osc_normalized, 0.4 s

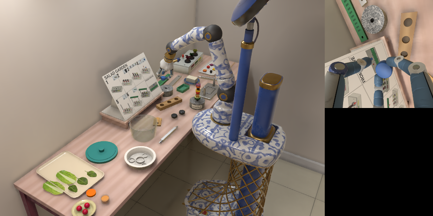R 545 -102 1078, 35 -17 -92, -55 76 -35, 33, tips 0 -24 146, 22 12 147, -22 12 147. Base. Camera -483 1510 2074, 45 -70 -55, -84 -54 0

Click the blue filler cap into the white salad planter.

[0.000, 0.000, 0.000, 0.000, 0.000, 0.000, 0.74, 0.000, 0.000, 0.000, 0.000, 0.000, 0.000, 0.000, 0.000, 0.000, -0.073, -0.508, -0.003]
